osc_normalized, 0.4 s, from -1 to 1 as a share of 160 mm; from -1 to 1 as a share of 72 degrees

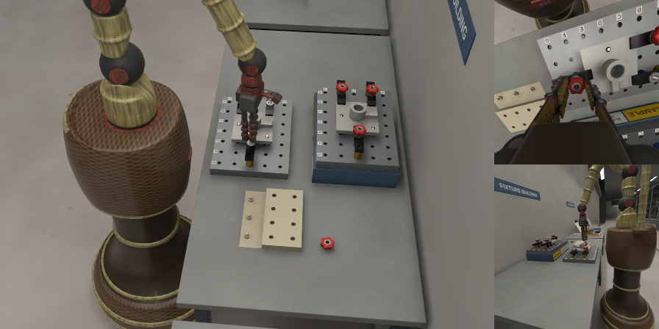R 403 23 134, -1 0 -100, 25 97 0, 37. Base. Camera 494 -1280 1427, -5 67 -74, 100 8 0

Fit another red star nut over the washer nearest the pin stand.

[-0.003, -0.010, 0.000, 0.000, 0.000, 0.000, 0.59, 0.000, 0.000, 0.000]
